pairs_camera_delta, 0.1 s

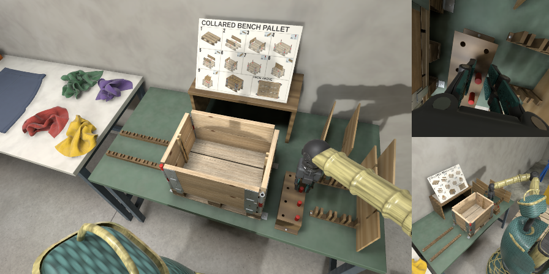R 388 188 1002, 11 60 79, 94 21 -28, 28. Base. Camera 1062, -11 -60 -79

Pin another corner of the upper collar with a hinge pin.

position x=+0 y=+3 z=+3 rotation rx=+0.4 ry=-0.1 rz=+0.0 | base forward=+0 left=+0 turn_left=+0.0
